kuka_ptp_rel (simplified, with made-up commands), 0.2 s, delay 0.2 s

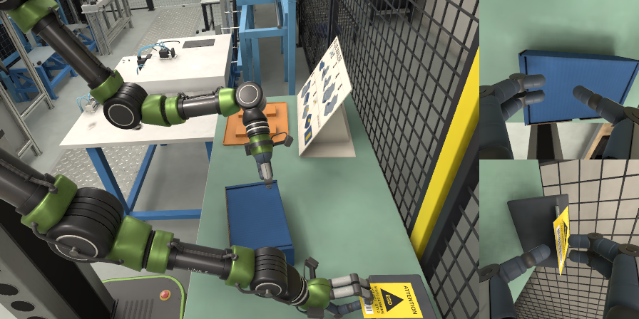R joints 4 27 43 0 -31 0, 793 -275 73, 98 -7 -20, 20 -2 98, 22, tips 0 -20 129, 12 19 130, -12 19 131. L joints -7 21 77 49 -84 99, 616 50 127, 9 -17 -98, 5 -98 18, 34, tips 0 26 129, 12 -25 131, -12 -25 131. Torso joints 743. Base. Camera 581 -629 788, -4 77 -64, 99 -3 -10

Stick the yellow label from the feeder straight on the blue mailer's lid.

R: PTP_REL {A1 0.00, A2 0.11, A3 -0.23, A4 -0.01, A5 0.10, A6 0.01}
R: GRIP(22.1)
L: PTP_REL {A1 0.01, A2 0.06, A3 -0.12, A4 0.01, A5 0.02, A6 -0.04}
